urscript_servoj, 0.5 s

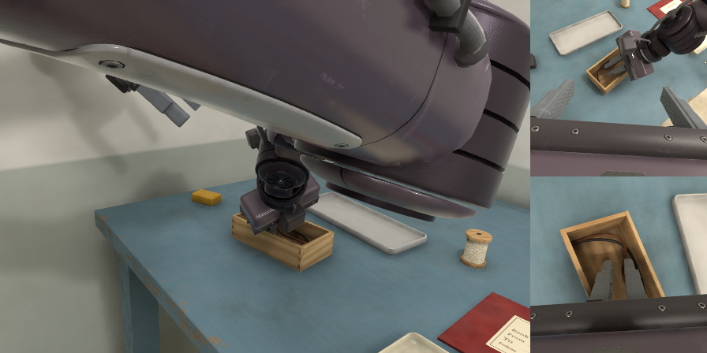R joints 69 -5 -92 54 -37 -16 -129, 593 210 26, 38 50 -78, 92 -17 34, 14. L joints -5 54 28 126 -80 -7 -107, 469 282 221, 59 -46 -67, -62 -79 0, 110. Torso joints 736. Camera 170 -306 345, 57 75 -33, 80 -59 5
servoj([1.2108, -0.0817, -1.6109, 0.9501, -0.6378, -0.2749, -2.2600]) # right
rq_move(223) # right
servoj([-0.0790, 0.9462, 0.4830, 2.1992, -1.3921, -0.1143, -1.8684]) # left
rq_move(0) # left
set_torso([0.736])

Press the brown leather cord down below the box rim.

servoj([1.2494, -0.0551, -1.5464, 1.0140, -0.7176, -0.3054, -2.2379]) # right
